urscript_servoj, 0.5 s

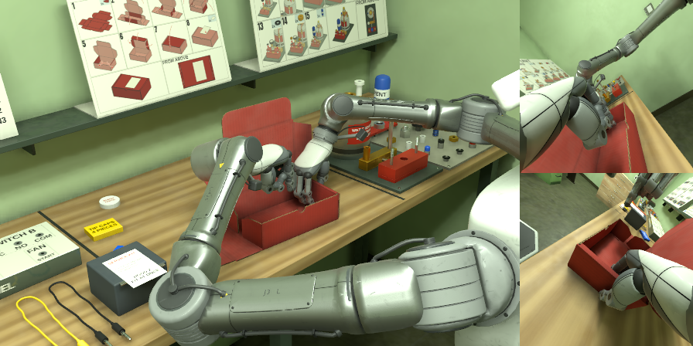R joints 69 52 -58 86 108 -71 -48, 689 -179 819, 0 -4 -100, -1 100 -4, 3, tips 17 43 133, 22 63 134, 6 62 133, -11 59 129. L joints 60 42 -38 105 104 -54 -28, 622 -19 934, 2 -49 -87, -2 87 -49, 0, tips 22 -48 87, 19 -51 134, 6 -47 81, -11 -43 72. Torso joints 563. Base. Camera -262 893 1573, 66 -62 -43, -69 -72 -2
servoj([1.2130, 0.9099, -1.0116, 1.4986, 1.8918, -1.2374, -0.8367]) # right
rq_move(247) # right
set_thumb([0.017, 0.043, 0.133]) # right
set_index([0.022, 0.063, 0.134]) # right
set_middle([0.006, 0.062, 0.133]) # right
set_ring([-0.011, 0.059, 0.129]) # right
servoj([1.0462, 0.7326, -0.6637, 1.8242, 1.8238, -0.9501, -0.4886]) # left
rq_move(255) # left
set_thumb([0.022, -0.048, 0.087]) # left
set_index([0.019, -0.051, 0.134]) # left
set_middle([0.006, -0.047, 0.081]) # left
set_ring([-0.011, -0.043, 0.072]) # left
set_torso([0.563])
set_base([0.000, 0.000, 0.0000])

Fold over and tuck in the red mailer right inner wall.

servoj([1.1968, 0.9372, -1.0105, 1.5509, 1.8595, -1.1678, -0.7224]) # right
rq_move(244) # right
set_thumb([0.017, 0.042, 0.133]) # right
set_index([0.022, 0.064, 0.134]) # right
set_middle([0.007, 0.062, 0.133]) # right
set_ring([-0.011, 0.060, 0.129]) # right
servoj([1.0765, 0.7911, -0.6315, 1.6923, 1.8951, -1.1032, -0.5862]) # left
set_thumb([0.023, -0.047, 0.087]) # left
set_index([0.019, -0.052, 0.135]) # left
set_ring([-0.011, -0.043, 0.071]) # left
set_base([0.000, 0.000, 0.0003])
